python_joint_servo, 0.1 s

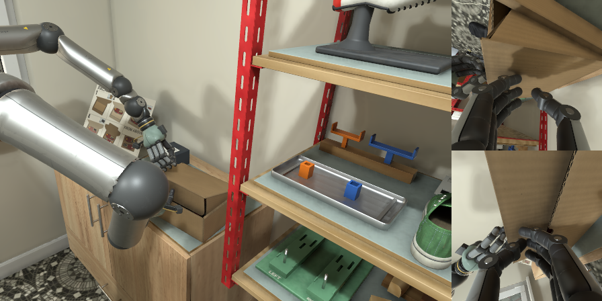R joints 51 63 -120 108 50 -8 -122, 517 -218 149, 84 48 -26, -23 -12 -97, 0, tips 0 -9 144, 23 -3 143, 0 6 147, -23 2 146. L joints 94 7 -124 78 -19 9 13, 603 -145 193, 15 -60 -79, 93 37 -10, 14, tips 0 17 145, 23 -17 147, 0 -15 147, -23 -15 146. Torso joints 860. Base. Camera -59 -926 755, 70 56 -44, 65 -76 6
right.servo_j([0.890, 1.107, -2.098, 1.894, 0.870, -0.145, -2.125])
right.gripper.move(0.000)
right.move_thumb(0.000, -0.009, 0.144)
right.move_index(0.023, -0.003, 0.143)
right.move_middle(0.000, 0.006, 0.147)
right.move_ring(-0.023, 0.002, 0.146)
left.servo_j([1.634, 0.118, -2.158, 1.368, -0.338, 0.157, 0.234])
left.gripper.move(0.014)
left.move_thumb(0.000, 0.017, 0.145)
left.move_index(0.023, -0.017, 0.147)
left.move_middle(0.000, -0.015, 0.147)
left.move_ring(-0.023, -0.015, 0.146)
torso.move(0.860)
base.move(0.000, 0.000, 0.000)

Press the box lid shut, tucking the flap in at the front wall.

right.servo_j([0.871, 1.114, -2.102, 1.902, 0.890, -0.135, -2.142])
right.move_thumb(0.000, -0.006, 0.143)
right.move_index(0.023, 0.002, 0.146)
right.move_middle(0.000, 0.003, 0.146)
left.servo_j([1.609, 0.117, -2.164, 1.370, -0.326, 0.137, 0.224])
left.move_index(0.023, -0.022, 0.148)
